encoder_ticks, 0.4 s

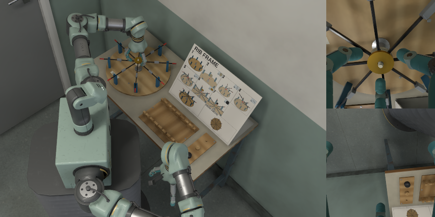R joints 93 35 -71 135 -119 128 147, 327 -132 225, 0 0 -100, 0 100 0, 142, tips 0 -82 147, 71 41 147, -71 41 147. L joints 81 106 -91 104 -119 96 28, 241 619 92, 0 0 -100, 50 86 0, 58, tips 0 35 147, 33 -19 146, -32 -19 146. Torso joints 323. Base. Camera 189 -698 1592, 9 55 -83, 100 -9 4
3107,2445,1238,3587,690,3510,3717,142,0,-82,147,71,41,147,-71,41,147,2973,3258,1008,3229,697,3136,2368,58,0,35,147,33,-19,146,-32,-19,146,323,0,0,2048

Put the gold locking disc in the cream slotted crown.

3107,2445,1238,3587,690,3510,3716,142,0,-82,147,71,41,147,-71,41,147,2970,3258,1050,3267,683,3180,2394,60,0,36,147,33,-19,147,-33,-19,147,323,0,0,2048
